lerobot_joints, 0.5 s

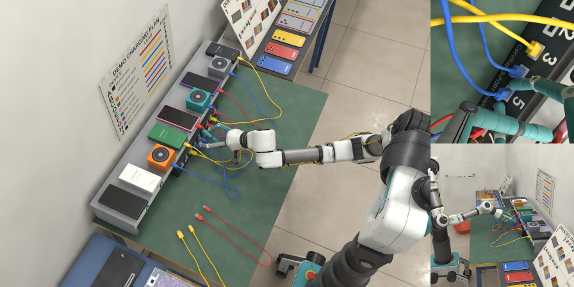R joints 9 26 -32 102 -12 -50 46, 676 -220 37, 83 -1 -55, 55 3 83, 48, tips 0 54 153, 18 7 199, -18 6 200. Torso joints 434. Base. Camera 223 572 1385, 25 -49 -83, -90 -44 -1
{"j1.pos": 9.2, "j2.pos": 26.4, "j3.pos": -32.4, "j4.pos": 101.7, "j5.pos": -11.5, "j6.pos": -50.0, "j7.pos": 45.9, "grip.pos": 28, "thumb_x.pos": 0.0, "thumb_y.pos": 53.5, "thumb_z.pos": 153.5, "index_x.pos": 17.8, "index_y.pos": 6.9, "index_z.pos": 199.3, "middle_x.pos": -18.1, "middle_y.pos": 6.1, "middle_z.pos": 199.7, "t1.pos": 433.7, "forward.pos": 0.0, "left.pos": 0.0, "turn_left.pos": 0.0}

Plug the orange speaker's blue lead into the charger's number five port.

{"j1.pos": 9.5, "j2.pos": 26.5, "j3.pos": -32.5, "j4.pos": 101.7, "j5.pos": -11.1, "j6.pos": -50.3, "j7.pos": 45.7, "grip.pos": 27, "thumb_x.pos": 0.0, "thumb_y.pos": 53.5, "thumb_z.pos": 154.0, "index_x.pos": 16.2, "index_y.pos": 8.1, "index_z.pos": 199.2, "middle_x.pos": -15.4, "middle_y.pos": 8.6, "middle_z.pos": 199.5, "t1.pos": 433.7, "forward.pos": 0.1, "left.pos": -0.1, "turn_left.pos": 0.0}
